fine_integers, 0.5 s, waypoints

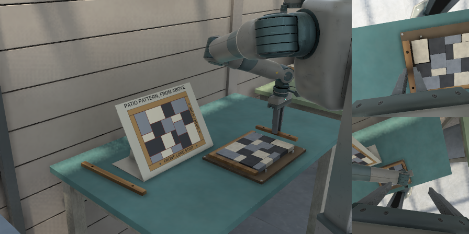R 498 -159 1358, 0 0 -100, 0 -100 0, 128. L 495 -116 948, 0 0 -100, -45 89 0, 21. Base. Camera -786 847 1628, 87 -32 -38, -35 -94 1
49835,-15903,135811,-31415,0,40,12800,49451,-11587,94752,-7263,30540,-15,2093,0,0,0

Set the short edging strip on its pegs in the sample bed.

49830,-15890,135817,-31428,1,38,12800,49418,-10876,93223,-7268,30540,-8,0,-4,2,2
